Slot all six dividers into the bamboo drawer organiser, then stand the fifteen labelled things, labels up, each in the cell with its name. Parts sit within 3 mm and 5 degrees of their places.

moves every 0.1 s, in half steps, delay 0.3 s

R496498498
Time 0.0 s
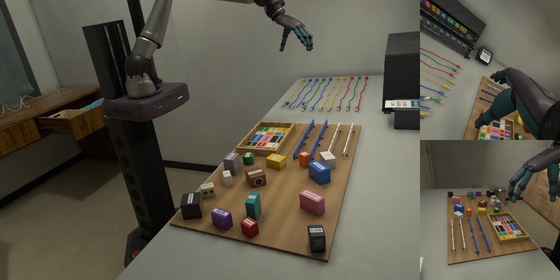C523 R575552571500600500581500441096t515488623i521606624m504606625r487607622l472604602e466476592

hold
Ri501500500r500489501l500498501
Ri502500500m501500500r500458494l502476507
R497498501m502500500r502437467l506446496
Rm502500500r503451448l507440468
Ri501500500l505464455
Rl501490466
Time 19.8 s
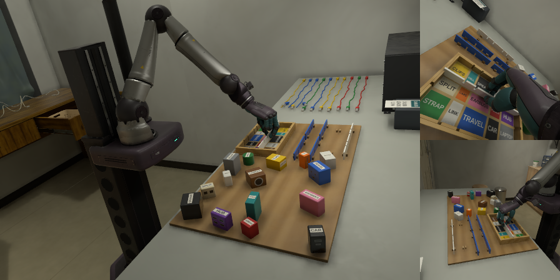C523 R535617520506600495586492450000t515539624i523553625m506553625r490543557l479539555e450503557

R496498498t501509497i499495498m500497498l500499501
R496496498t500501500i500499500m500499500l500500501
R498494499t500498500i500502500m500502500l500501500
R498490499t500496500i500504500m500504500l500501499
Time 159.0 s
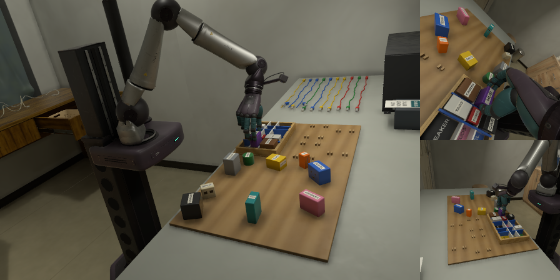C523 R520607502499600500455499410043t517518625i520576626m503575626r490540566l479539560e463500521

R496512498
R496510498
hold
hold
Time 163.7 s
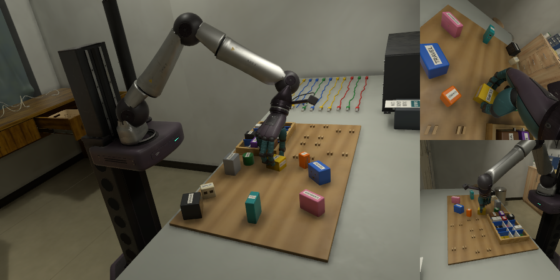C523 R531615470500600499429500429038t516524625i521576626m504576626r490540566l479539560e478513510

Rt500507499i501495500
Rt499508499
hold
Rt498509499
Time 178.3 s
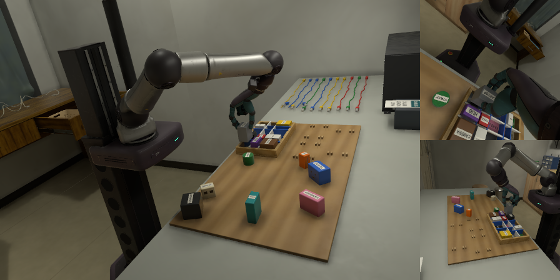C523 R511599507501600501412500547033t515523625i521571626m504571626r490540566l479539560e462531456

R498498499
R498500499
R498504499498498499500
R496508498
R496510498
R498512499
R498512499
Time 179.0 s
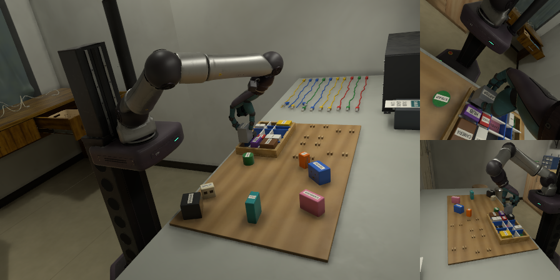C523 R511600507501600500412501547033t515523625i521571626m504571626r490540566l479539560e462531456

R497512501
R497512501
R497512501
R498512499
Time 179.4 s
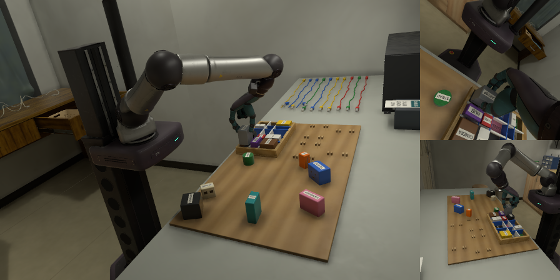C523 R511602506501600500412501547033t515523625i521571626m504571626r490540566l479539560e462532455

R498512499
R498512499
R497512501
R497512501
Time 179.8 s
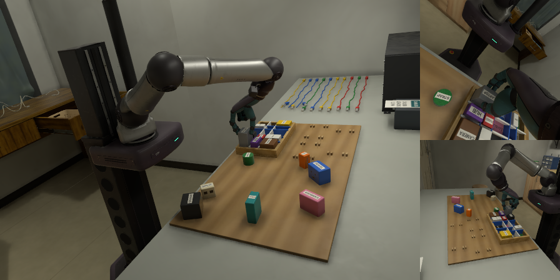C523 R511605506501600500412501547033t515523625i521571626m504571626r490540566l479539560e463533455

R497512501
R498512499
R498508499
hold
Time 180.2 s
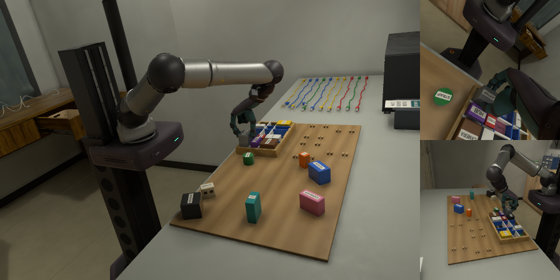C523 R511607507501600500412501547033t515523625i521571626m504571626r490540566l479539560e463534455

R498498499t499504499
hold
hold
Rt500506499i500496499m500496499
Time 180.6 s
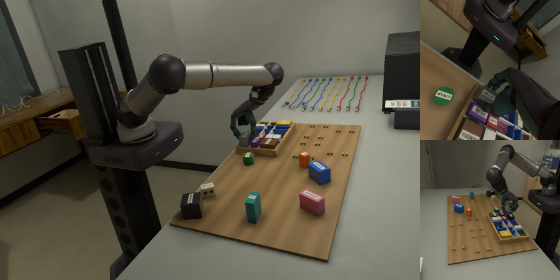C523 R511608506501600500412501547033t515523625i521571626m504571626r490540566l479539560e463534455

Rm500497499
Rt500506499
Rt500505499i500497499
Rt500502500i500499500m500499500
R497496501t500499500i500501500m500501500
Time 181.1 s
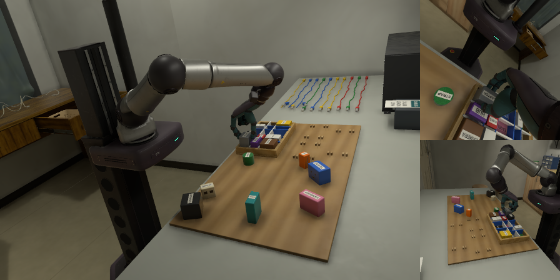C523 R511608506501600500412501547034t515521625i521569625m503569626r490540566l479539560e463534455

R497492501t500497500i500503500m500503500
R497490501t500496500i500505500m500505500
R498482499t500493500i501508500m501508500
R498474499t500496500i502506500m502506500
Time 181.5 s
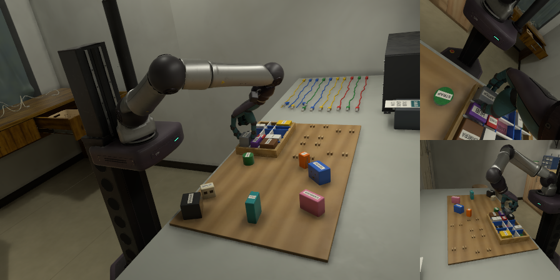C523 R511608506501600500412501547037t515519625i521571625m503571626r490540566l479539560e463534455

R497462486498498499500t500498499
R496452470500494500500
R493464436500486500500i501500500m501500500
R492484407501480503500t501501500
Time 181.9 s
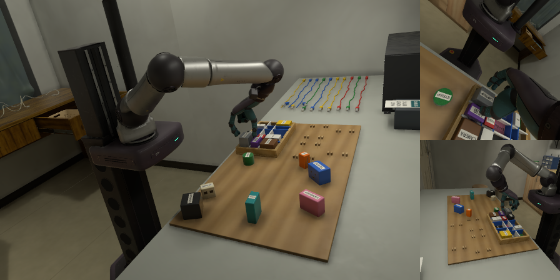C523 R511604506501600500411501546050t514514625i523578625m505578626r490540566l479539560e462532455

R491510398499480502500
R492528407499482502500
R494534432499486502500
R494534454499490502500
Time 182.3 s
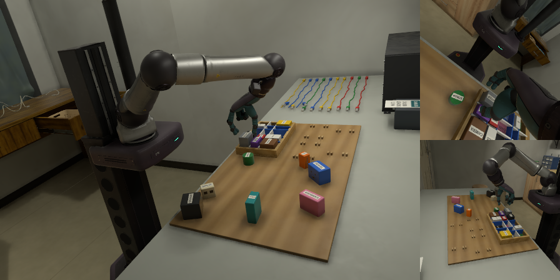C523 R511600493501600500408501538049t515515624i524579625m506579626r490540566l479539560e458532453

R496528474
R497520486
hold
R499504497
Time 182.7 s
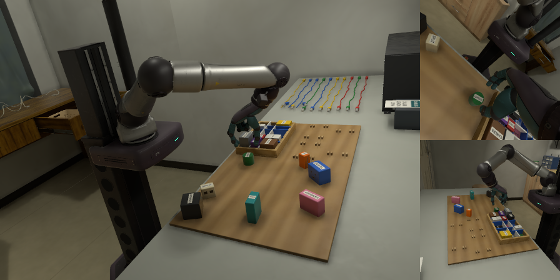C523 R510606484500600500405500532049t515515624i524579625m506579626r490540566l479539560e457535450

hold
R497500501501498498500
hold
hold
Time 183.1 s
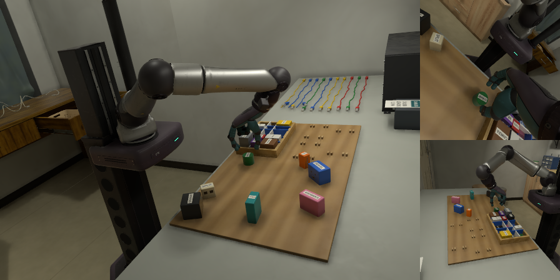C523 R510608483500600500405500532049t515515624i524579625m506579626r490540566l479539560e457536450

hold
R498510499
R498522499e505518493
R498530499
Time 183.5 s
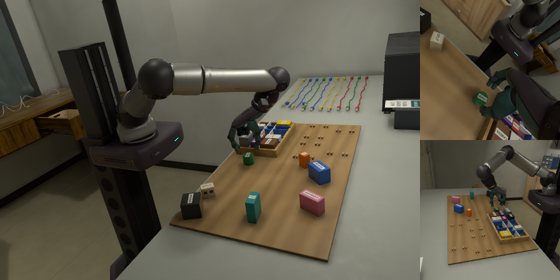C523 R510608483500600500405500531049t515515624i524579626m506579626r490540566l479539560e457535450

R498532499
R497528501500502500500
R499524502
R497518501
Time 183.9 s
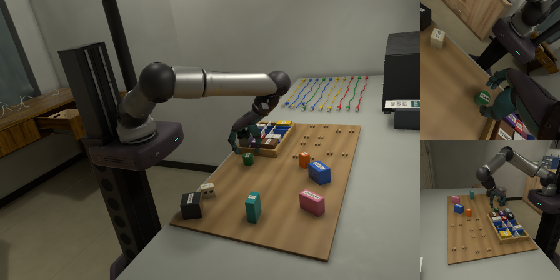C523 R510612483500600500405500531049t515515624i524579626m506579626r490540566l479539560e458538449

R498512499
hold
hold
hold
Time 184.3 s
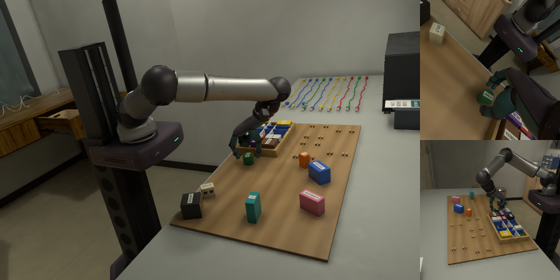C523 R510616483500600500405500532049t515515624i524579625m506579626r490540566l479539560e458540448

Rt501507500i498495500m498494500
Rt501511500i498496500m498495500
Ri498496500m498495500
Ri499496500m500495500
Ri500496500m500495500
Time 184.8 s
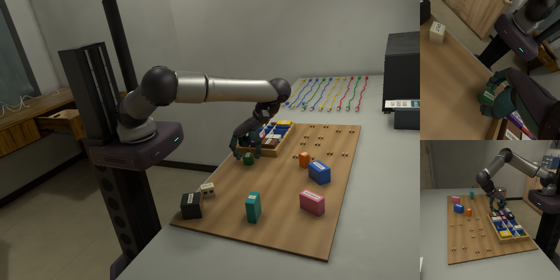C523 R510616483500600500405500532037t516523625i522575625m504574626r490540566l479539560e458540448

Rt500503500i500495500m500494499
Rt500505499i500495500m500494498
Rt500506499i500495500
Rt500507499i499494500
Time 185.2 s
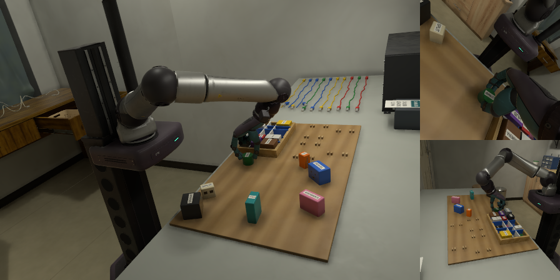C523 R510616483500600500405500532032t516524625i521571626m504570626r490540566l479539560e458540448

Rt499508499i499493499
Rt499509498
hold
R499500502
hold
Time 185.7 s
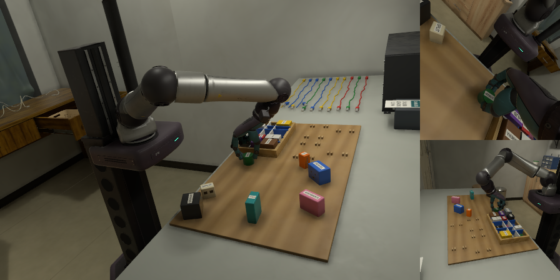C523 R510616483500600500405500532031t516523625i521569626m504569626r490540566l479539560e458540448

hold
R497488501
R499474502
R501454509
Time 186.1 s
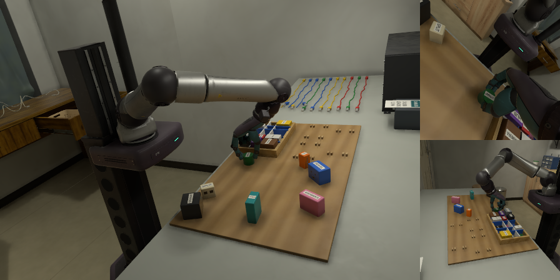C523 R510616483500600500405500532031t516523625i521569626m504569626r490540566l479539560e459540448

R505436519
R511414535500502500500
R518400554500504500500e515448541
R529408584500506500500e531444559
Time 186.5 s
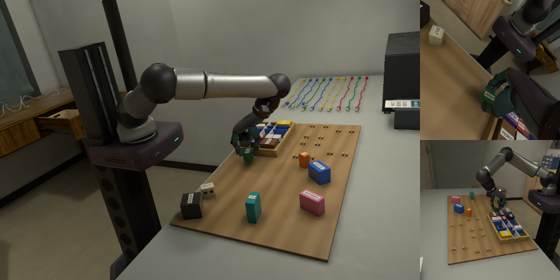C523 R510610484500600500405500532031t515523625i521569626m504569626r490540566l479539560e458537450

R539428612500508500500
R546458635500510500500
R552484648502512501500
R554506654502512501500
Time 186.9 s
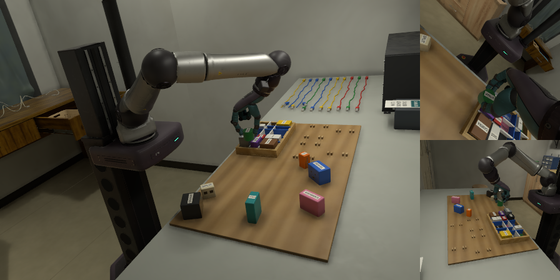C523 R515595496500600500406500535031t515523625i521569626m504569626r490540566l479539560e462528458

R554518654503512499500
R550526646501512498500
R545528633501510498500
R538532610501510498500
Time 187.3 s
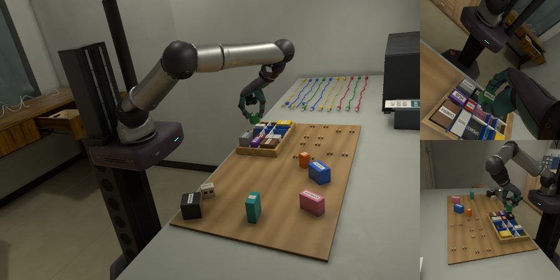C523 R524594522500600500409499541031t515523625i521569626m504569626r490540566l479539560e476530471

R529534584e547538548
R519536556503506499500
R511536535
R504528517
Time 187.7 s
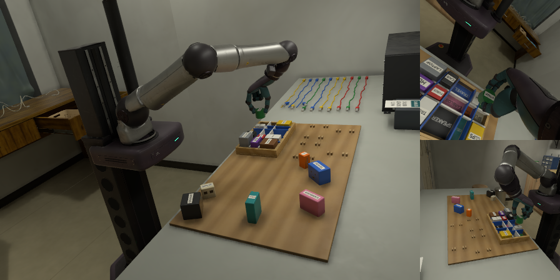C523 R531599542500600500411500546031t515523625i521569626m504569626r490540566l479539560e486535482

R499520506
hold
hold
hold
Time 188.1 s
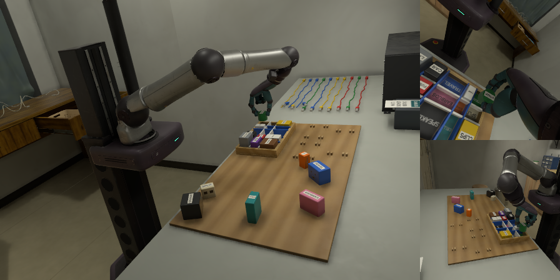C523 R533605546500600501412499547031t515523625i521569626m504569626r490540566l479539560e489539485

hold
hold
hold
R497498497
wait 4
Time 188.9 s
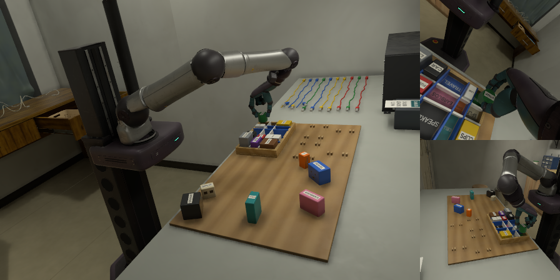C523 R533605546500600502412499547031t515523625i521569626m504569626r490540566l479539560e489539484

R497500501497500501500
R499502502495500502500
R499506502
R499508502496500500500
R497510501
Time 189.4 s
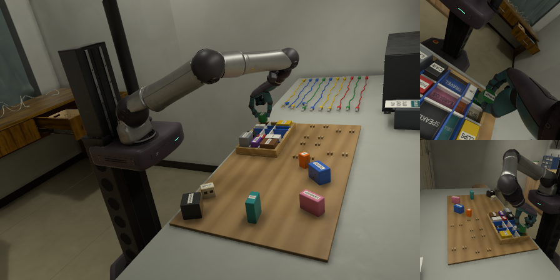C523 R533606546500600500412499547031t515523625i521569626m504569626r490540566l479539560e489539485

R498510499
R498510499
R498510499
R498510499
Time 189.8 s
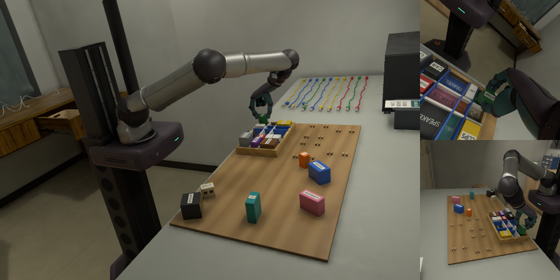C523 R533608546499600498412500547031t515523625i521569626m504569626r490540566l479539560e490540486

R496510498
R496512498
R498512499
R498512499
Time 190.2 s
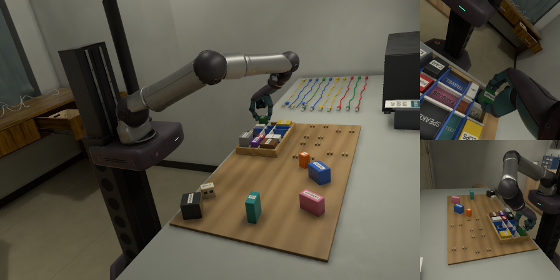C523 R533609546499600498412500547031t515523625i521569626m504569626r490540566l479539560e490541486

R498510499
R498508499
hold
hold
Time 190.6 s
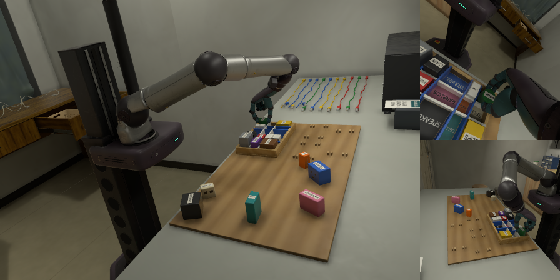C523 R533612546499600498412500547031t515523625i521569626m504569626r490540566l479539560e491542486

hold
R496496500t499502499i500499499m500497499
R496494500t500501500i500499500m500499500
R496492498t500499500i500501500m500501500
R498490499t500498500i500503500m500504500
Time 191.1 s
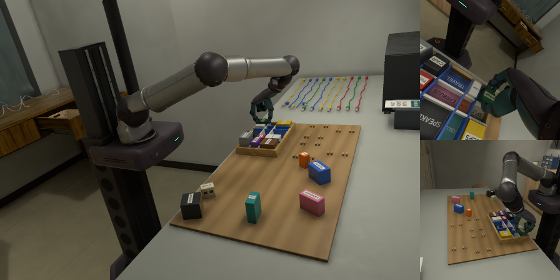C523 R533612546499600498412500547031t515523625i521569626m504569625r490540566l479539560e491542486

R498482499t500496500i499505500m500505500
R500472496500504500500t500492500i501511500m501510500
R502464479500514500500t500494500i502508500m502506500
R508460456500530500500i502504499
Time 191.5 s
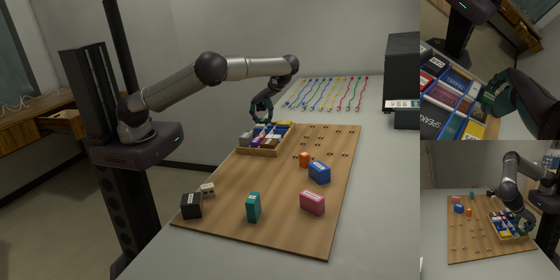C523 R533611546499600498412500547036t515521625i521571626m504572626r490540566l479539560e491541486

R513464429500548500500i502500499
R517472405500562500500m501500500
R521480385500574500500
R525488371500584500500t500501500
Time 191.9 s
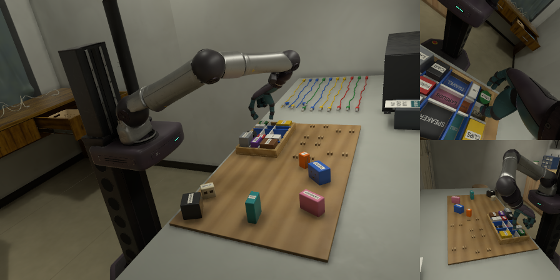C523 R534606542499600498417500556050t515514625i523580626m505579626r490540566l479539560e487538481

R525492365501590498500
R524494362501592498500i500499500e417482421
R525492361501592498500
R525494361501592498500
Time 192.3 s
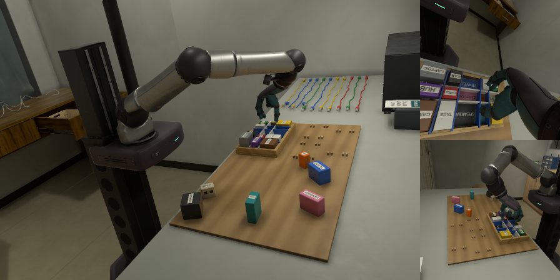C523 R538603523498600499448500586050t515514625i524579625m506579626r490540566l479539560e475533467

R528494360501592498500
R527494361499592497500
R527494361498592499500
R527494361498592499500
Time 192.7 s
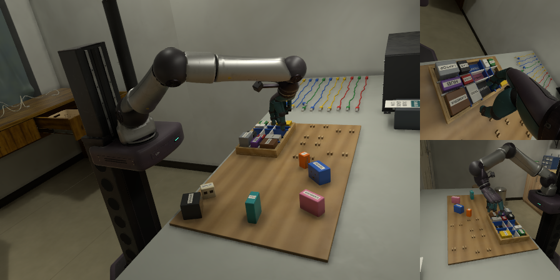C523 R543602500499600500500500600049t515515625i524579625m506579626r490540566l479539560e461530457

R527494361499592497500
R526494363499590497500
R524496373499586497500
R524500384498578499500
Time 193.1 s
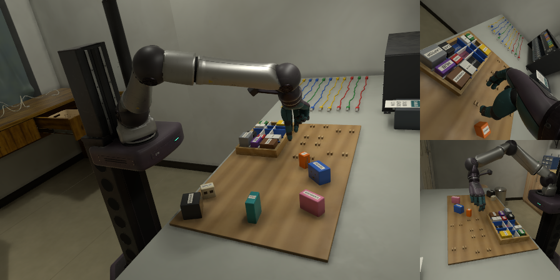C523 R548601477499600500551501586049t515515625i524579625m506579626r490540566l479539560e452525453

R520504402498566499500
R516508418498554499500
R511514439498542499500
R508516456498530499500
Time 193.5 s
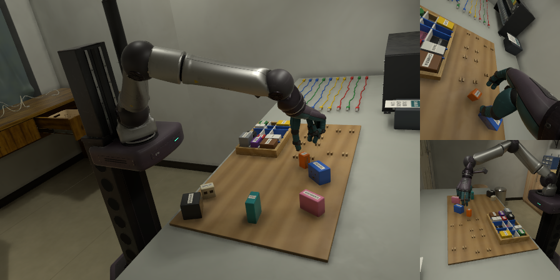C523 R553601456499600500586500551049t515515625i524579625m506579626r490540566l479539560e449522454

R505516474498518499500
R502512486498510499500
R500508496
hold
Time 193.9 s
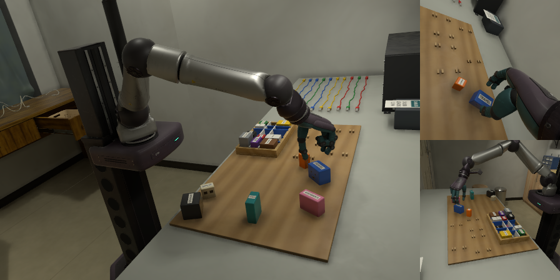C523 R555604445499600500596501529049t515515625i524579625m506579626r490540566l479539560e450522455

hold
hold
hold
hold
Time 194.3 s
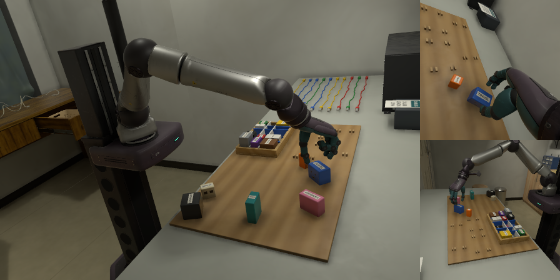C523 R556605444500600500596501526049t515515625i524579625m506579626r490540566l479539560e450522455

hold
R499498502
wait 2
R499510502
R499522502501502498500
R499532502
R499532502
R499528502
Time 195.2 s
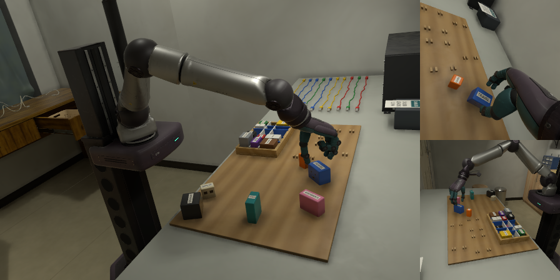C523 R556607444500600500597500526049t515515625i524579625m506579626r490540566l479539560e451522455

R499524502
R499516502
R497512501
R497506501
